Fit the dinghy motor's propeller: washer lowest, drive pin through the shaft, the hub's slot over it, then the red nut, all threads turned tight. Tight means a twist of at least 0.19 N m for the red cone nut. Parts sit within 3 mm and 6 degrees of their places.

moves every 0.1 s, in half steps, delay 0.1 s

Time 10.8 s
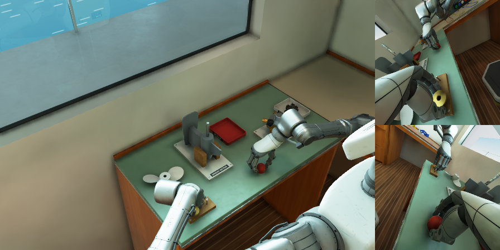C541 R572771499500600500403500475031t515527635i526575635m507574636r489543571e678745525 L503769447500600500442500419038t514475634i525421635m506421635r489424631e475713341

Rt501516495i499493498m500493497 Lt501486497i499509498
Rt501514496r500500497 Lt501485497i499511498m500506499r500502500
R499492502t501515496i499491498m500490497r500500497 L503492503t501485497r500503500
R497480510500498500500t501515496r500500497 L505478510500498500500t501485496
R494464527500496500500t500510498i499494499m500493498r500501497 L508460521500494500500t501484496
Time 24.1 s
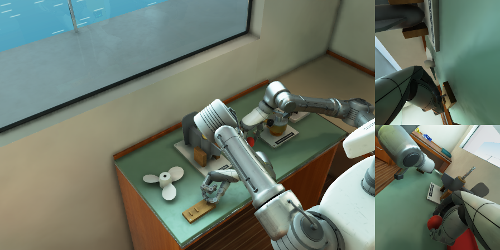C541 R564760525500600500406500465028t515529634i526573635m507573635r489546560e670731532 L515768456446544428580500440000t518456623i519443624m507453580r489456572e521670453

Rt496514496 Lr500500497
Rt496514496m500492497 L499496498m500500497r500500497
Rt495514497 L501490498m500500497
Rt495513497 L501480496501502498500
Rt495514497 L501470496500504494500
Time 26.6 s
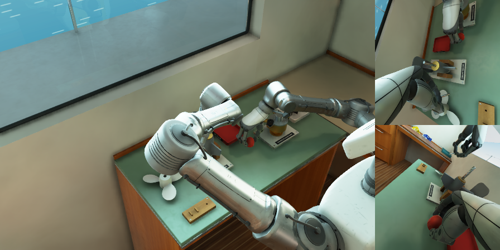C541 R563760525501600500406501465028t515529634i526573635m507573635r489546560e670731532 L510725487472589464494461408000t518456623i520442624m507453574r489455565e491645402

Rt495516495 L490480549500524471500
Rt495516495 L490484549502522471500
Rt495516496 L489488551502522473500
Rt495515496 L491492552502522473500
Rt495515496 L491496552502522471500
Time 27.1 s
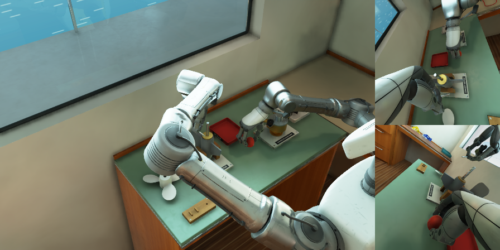C541 R563760525501600500406501465028t515529634i526573635m507573635r489546560e670731532 L508720501489594468465466413000t518456623i520442624m507453574r489455565e489654410

Rt495516496 L493498552500522471500
Rt495516496 L493502552500524471500e523556578
Rt495516496 L495506553502524471500
Rt495516495 L496514549502522473500
Rt495516495 L500524544502522473500
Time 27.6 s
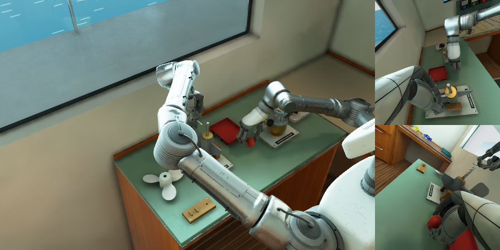C541 R563760525501600500406501465028t515529634i526573635m507573635r489546560e670731532 L506721516508595469439480423000t518456623i520442624m507453574r489455565e493668427

Rt495516495 L504534535502522473500
Rt495515496 L507542525501520475500
Rt495515496 L512546508500516479500
Rt495515496 L517548492498510485500
Rt495516496 L515536486500506494500
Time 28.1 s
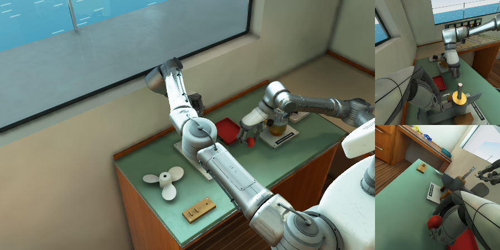C541 R563760526501600500406501465028t515529634i526573635m507573635r489546560e670731532 L508730526525591467423498436000t518456623i520442624m507453574r489455565e510685450

Rt495516496 L512522481
Rt495516496 L508512479
Rt495516495 L505508485
Rt495516495
Rt495516495 L506500495
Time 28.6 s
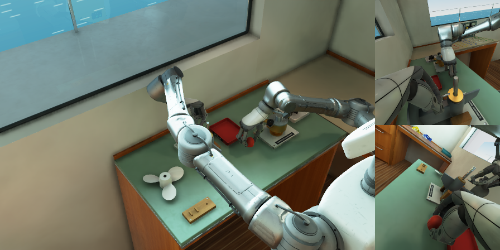C541 R563760525501600500406501465028t515529634i526573635m507573635r489546560e670731532 L510737523527590466421500439000t518456623i520442624m507453574r489455565e505689446

Rt495515496
Rt495515496
Rt495515496
Rt495515496
Rt495515496 L502498492
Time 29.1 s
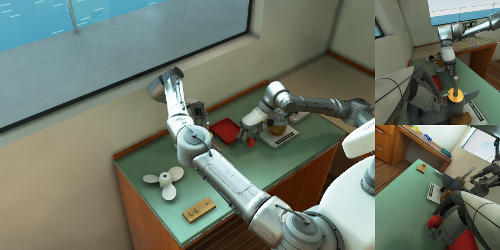C541 R563760525501600500406501465028t515529634i526573635m507573635r489546560e670731532 L511737524527590466421500438000t518456623i520442624m507453574r489455565e504689446

Rt495515496
Rt495515496 L502496492
Rt495515496
Rt495515496
Rt495515496
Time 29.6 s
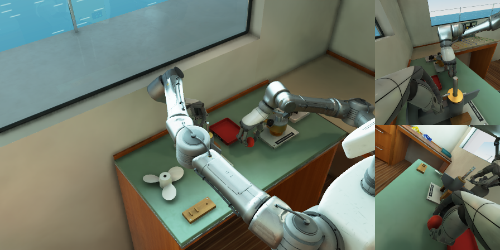C541 R563760525501600500406500465028t515529634i526573635m507573635r489546560e670731532 L511737523527590466421500438000t518456623i520442624m507453574r489455565e504689445

Rt495515496 L502500492
Rt495515496 L505502489
Rt495515496 L506502487
Rt495515496 L506500485
Rt495515496 L508500486
Rt495515496 L506498487
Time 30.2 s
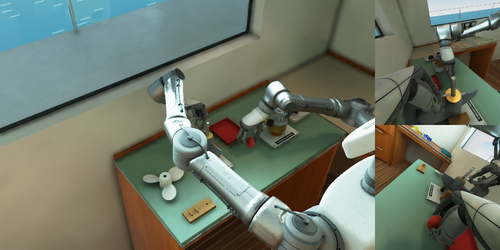C541 R563760525500600500406500465028t515529634i526573635m507573635r489546560e670731532 L512738522527590466421500438000t518456623i520442624m507453574r489455565e500689443

Rt495515496 L508498488
Rt495515496 L508498486
Rt495515496 L509498484
Rt495515496 L511498483
Rt495515496 L512498481
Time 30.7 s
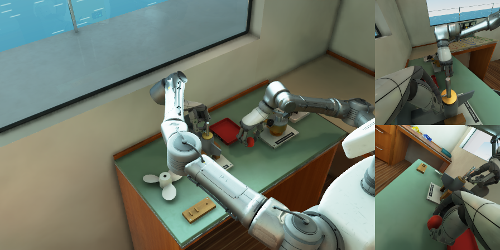C541 R563760525501600500406500465028t515529634i526573635m507573635r489546560e670731532 L514738519527590466421500438000t518456623i520442624m507453574r489455565e496688438

Rt495515496 L511498483
Rt495515496 L508498486
Rt495515496
Rt495515496
Rt495515496
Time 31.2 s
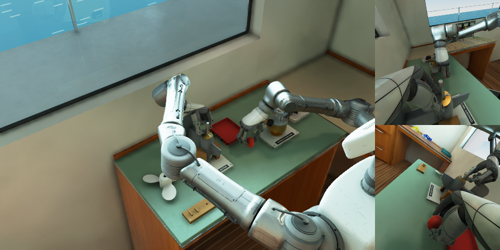C541 R563760525501600500406501465028t515529634i526573635m507573635r489546560e670731532 L516738516527590466421500438000t518456623i520442624m507453574r489455565e493688434

Rt495515496
Rt495515496
Rt495515496
Rt495515496 L499498498
Rt495515496
Rt495515496 L501498498
Rt495515496
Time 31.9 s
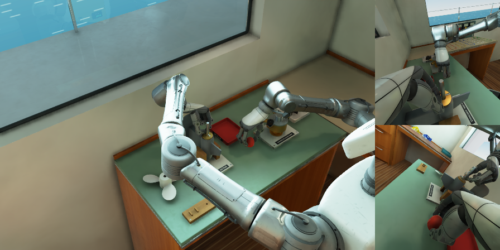C541 R563760525501600500406501465028t515529634i526573635m507573635r489546560e670731532 L516738516527590466421500438000t519456623i520442624m507453574r489455565e493688434

Rt495515496
Rt495515496 Li500503499
Rt495515496 Lt500498499i500501499
Rt495515496 Lt500501500i500499500
Rt495515496
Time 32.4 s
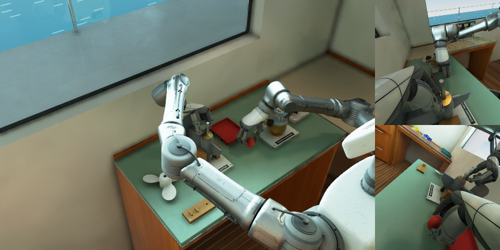C541 R563760525501600500406501465028t515529634i526573635m507573635r489546560e670731532 L516738516527590466421500438000t519456623i519442624m507453574r489455565e493688435

Rt495515496 Lt500501500i500499500
Rt495515496 Lt499503500i499497500m500500502r500501502
Rt495515496 Lt499506500i499494500r500501504
Rt495515496 Lt499506500i499494500m500499504r500501505
Rt495515496 Lm500500502
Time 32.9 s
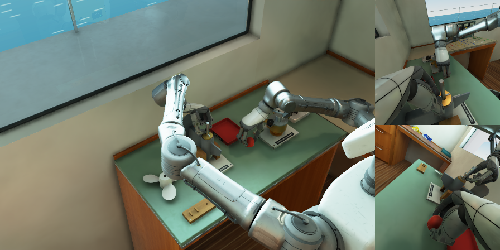C541 R563760525501600500406501465028t515529634i526573635m507573635r489546560e670731532 L516738516527590466421500438000t518459623i519439624m507453575r489456567e493688435

Rt495515496m500492497 Lt500502499m500500502r500500502
Rt495515496 Lt500500499i500500499m500500502
Rt495515496 L500498500t500503500i500497500m500500502
Rt495515496 L498496501m500500502
Rt495515496 L491484503
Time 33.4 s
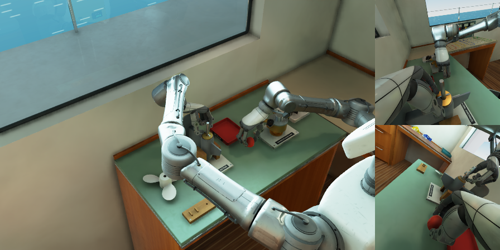C541 R563760525501600500406501465028t515529634i526573635m507573635r489546560e670731532 L515738517527590466421500438004t517464622i519435624m507453579r489456571e493688435

Rt495515496 L480472505501498502500
Rt495515496 L465464490507494506500
Rt495515496 L452462473512492510500
Rt495515496 L437480450513490512500e454480430
Rt495515496 L430504434514488515500e444484408
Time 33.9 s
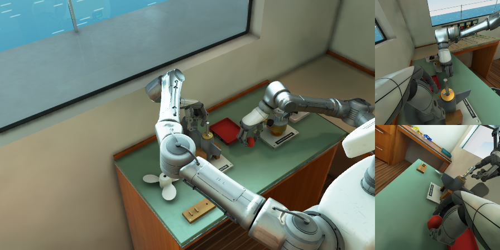C541 R564760526500600500406500465028t515529634i526573635m507573635r489546560e670731532 L508731516524592470424500436007t517466623i519432624m507453580r489456571e491685431

Rt495515496 L432526428516488517500e443496402
Rt495515496 L436538427516488517500e451504398
Rt495515496 L440548428516486517500e457510398
Rt495515496 L444552429516486515500e466510404
Rt495515496 L448556430516488515500
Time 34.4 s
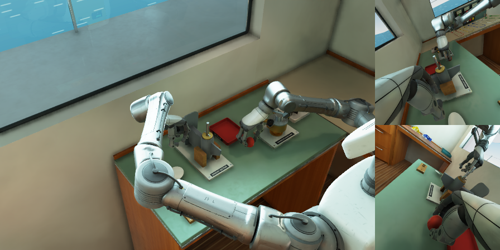C541 R563760525500600500406500465028t515529634i526573635m507573635r489546560e670731532 L489739499512598487432498427007t517466623i519432624m507453580r489456571e476682403

Rt495515496 L450558435514490515500
Rt495515496 L459554446511490512500
Rt495515496 L472544460508492509500
Rt495515496 L485528475505496506500
Rt495515496 L493516488
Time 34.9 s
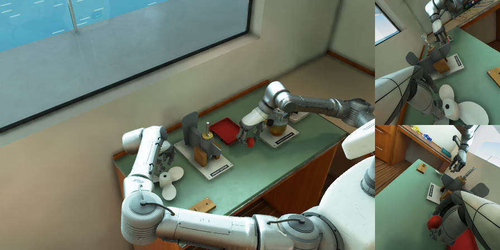C541 R563760525501600500406501465028t515529634i526573635m507573635r489546560e670731532 L477754484501600499440500420007t517466623i519432624m507453580r489456571e471686382

R502498499t495515496 L499506496
Rt495515496
Rt495515496
Rt495515496
Rt495515496
Rt495515496i500493498
Rt495515496
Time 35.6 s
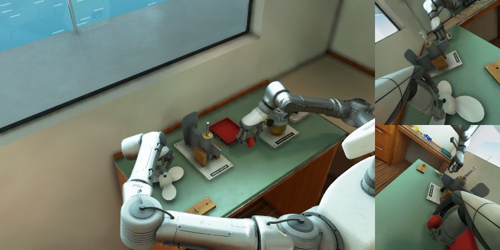C541 R563760525501600500406501465028t515529634i526573635m507573635r489546560e670731532 L475756483500600500440500420007t517466623i519432624m507453580r489456571e471687380

Rt495515496
Rt495515496i499494499 L504498501
Rt495515496
Rt495515496 L502498499
Rt495515496
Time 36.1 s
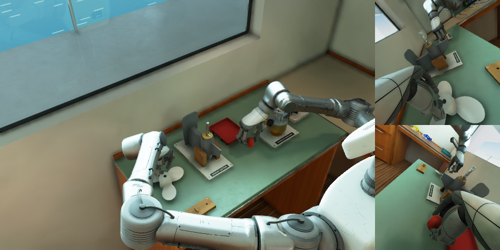C541 R563760525501600500406501465028t515529634i527573635m507573635r489546560e670731532 L476756483500600500440500420007t517466623i519432624m507453580r489456571e471687380

Rt495515496 Lt500501500i499499501
Rt495515496 Lt499506505i499491507m499499508
Rt495515496 Lt496520512i501476512m498493529
Rt495515496 Lt493535511i505464510m498467549
Rt495515496 Lt494536505i505469504m500444545
Rt495515496 Li506483499m500447525
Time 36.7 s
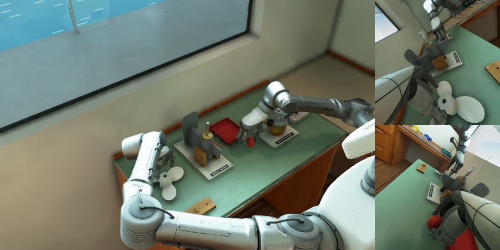C541 R563760525501600500406501465028t515529634i527573635m507573635r489546560e670731532 L476756483500600500440500420056t512491635i520401637m504437621r489456571e471687380

Rt495515496 Li504492498m503464506
Rt495515496 Lt499505499m501484500
Rt495515496
Rt496515496
Rt496515496 Lt501495501i500505501m500505501
Rt496515496 L502502499t501491501i500509501m500509501
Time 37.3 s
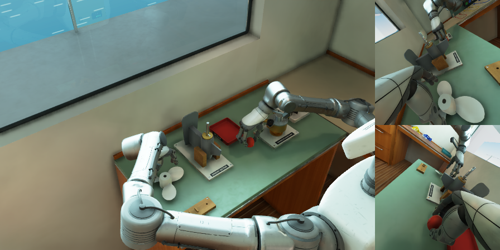C541 R563760525501600500406501465028t515529634i527573635m507573635r489546560e670731532 L476756483500600500440500420104t509510633i525388635m507388635r489456571e471687380

Rt496515496 L502506499t502489500i500511500m500512500
Rt496515496 L502512499t502490500i500511500m500511500
Rt496515496m499492497 L501516498t502491500i500510500m500511500
Rt496515496 L501516498t502490500i500510500m500510500
Rt496515496i498494498 L502516499t502489500i500511500m500511500e500502513
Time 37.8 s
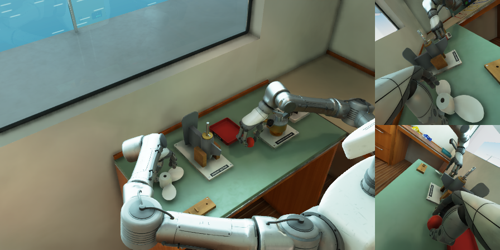C541 R563760525501600500406501465028t515529634i527573635m507573635r489546560e670731532 L476759483500600500440500420077t511496634i525404636m506403636r489456571e471688380

Rt496515496 L502516499t501491500i500504500m500505500e501502511
Rt496515496 L502514501t501497500i500504500m500505500e500512506
Rt496515496 L502514499i500501500m500501500e500512508
Rt496515496 L502510499t500495500i500505500m500504499r500500499e500508506
Rt496515496 L502506499t500498500i500502500m500503500r500500501
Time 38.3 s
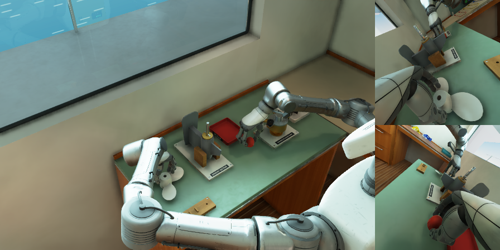C541 R563760525501600500406501465028t515529634i526573635m507573635r489546560e670731532 L475764483500600500440500420056t513486634i525413636m506414636r489456571e471690381

Rt496515496 L502504499t501496500i500505500m500506500
Rt496515496 Lt501494500i500506500m500508500r500500501
Rt496515496 Lt501491500i500510500m500510500
Rt496515496 Lt502490500i500506500m500505500
Rt496515496 Lt500501500i500501500m500501500
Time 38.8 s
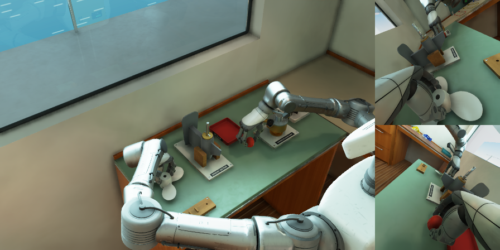C541 R563760525501600500406501465028t515529634i526573635m507573635r489546560e670731532 L476765483500600500440500420042t514479634i525421636m506421636r489456572e470690381

Rt496515496 Lt500492498i500504499m500504498r500500498
Rt496515496 Lt501485497i499508498m500508497r500500497
Rt496515496 L502490499t502479495i499510497m500510496r500500497
Rt496515496 L502476499t502480496r500500497
Rt496515496 L506452502502502501500t502479495i499510498m500511497r500500497
Rt496515496 L509424505t502479495r500500497
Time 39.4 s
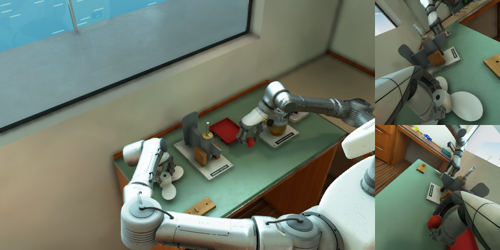C541 R563760525501600500406501465028t515529634i526573635m507573635r489546560e670731532 L475763483500600500440500420039t514478634i526423635m507423635r489456568e471689381

Rt496515496 L513402506500504500500t502479495m500510497r500500497e506462508
Rt496515496 L518394509500506500500t502480496r500499497e508456515
Rt496515496 L525394516500506500500t502480496r500499497
Rt495515496 L533398522500506500500t502480496r500499497
Rt495515496 L540402526498508499500t502479496
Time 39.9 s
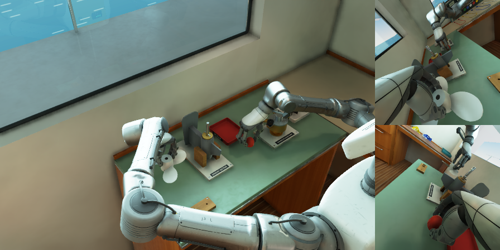C541 R563760525501600500406501465028t515529634i526573635m507573635r489546560e670731532 L479739485500600501437501423039t514478634i526423635m507423635r489456563e472679381

Rt495515496 L547406533498508499500t502479496r500499498e514466544
Rt495515496 L556414537500506500500t502479495e517462549
Rt495515496 L560422543500506500500t502479495r500498499e520466554
Rt495515496 L567432547500508500500t502479495e522474561
Rt495515496 L575442551500508500500t502480495e524478566
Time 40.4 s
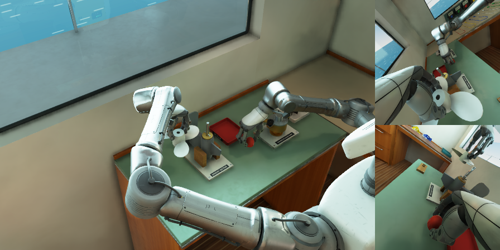C541 R563760525501600500406501465028t515529634i526573635m507573635r489546560e670731532 L492716495500600500432500427039t514478634i526423635m507423635r489454561e476670391

Rt495515496 L580458555500506500500t502480495e526484568
Rt495515496 L580474555502506501500t502480495e527488571
Rt495515496 L573490551502506501500t502480495e527492564
Rt495515496 L560504538t502480496
Rt495515496 L541512524t502480496
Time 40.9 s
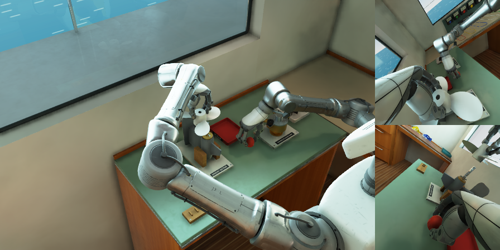C541 R563760525501600500406501465028t515529634i526573635m507573635r489546560e670731532 L512706510500600500427500431039t514478634i526423635m507423635r489453560e483664408

Rt495515496 L521510513t502480496
Rt495515496 L510504503t502479495
Rt495515496 Lt502479495
Rt495515496 Lt502479495
Rt495515496 Lt502479495
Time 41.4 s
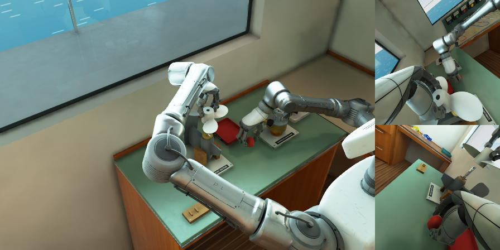C541 R563760525501600500406501465028t515529634i526573635m507573635r489546560e670731532 L518709514500600500427500432039t514478634i526423635m507423635r489453560e485665412

Rt495515496 L501498498500502500500t502479495
Rt495515496 Lt502479495
Rt495515496 Lt502479495
Rt495515496 L501498496500482500500t502479495
Rt495515496 L501498496500444500500t502479495
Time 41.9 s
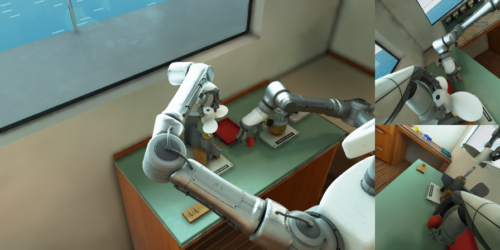C541 R563760525501600500406501465028t515529634i526573635m507573635r489546560e670731532 L518709514500600500428500431039t514478634i526423635m507423635r489453560e485665413

Rt495515496 L501496496500416500500t502479495e508440459
Rt495515496 L504494495502408501500t502479495
Rt495515496 L504494495502406501500t502479495
Rt495515496 L502498499502406501500t502479495
Rt495515496 L502500501502424501500t503479495
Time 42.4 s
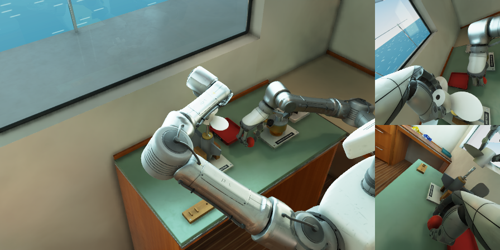C541 R564760525501600500406501465028t515529634i526573635m507573635r489546560e670731532 L518709513501600499497499400039t514478634i526423635m507423635r489453560e488651404

Rt495515496 L502502499501460502500t503479495
Rt495515496 L501506498t503479495
Rt495515496 L499512496e502502507
Rt495515496 L499520496
Rt495515496 L501528496
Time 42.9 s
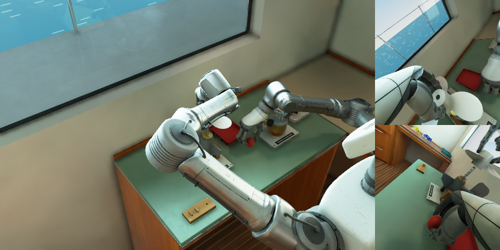C541 R563760525501600500406501465028t515529634i526573635m507573635r489546560e670731532 L518712514500600500523500403039t514478634i526423635m507423635r489453560e491647405

Rt495515496 L501540498
Rt495515496 L501548498
Rt495515496 L501548496
Rt495515496 L501538496
Rt495515496 L501528496
